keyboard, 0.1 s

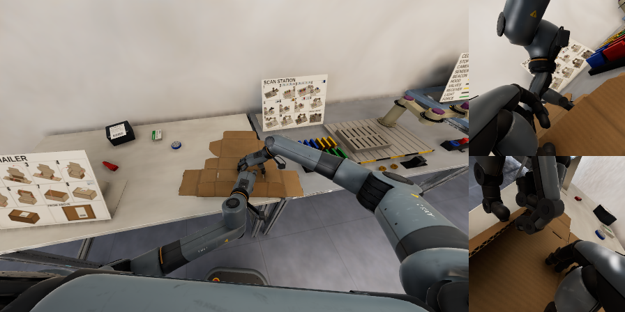R 87 649 448, -3 100 2, -100 -3 3, 96, tips 17 -12 121, 29 106 123, 6 108 124, -18 107 121. L 71 600 360, 15 86 48, -24 51 -83, 11, tips 18 -26 107, 25 -61 107, 6 -44 70, -13 -41 62. Base. Head 4 50. Camera 666, 0 76 65, 100 0 0

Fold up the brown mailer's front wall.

R> x9 thumb 0 1 0 L> f5 w6 x1 middle 0 0 1
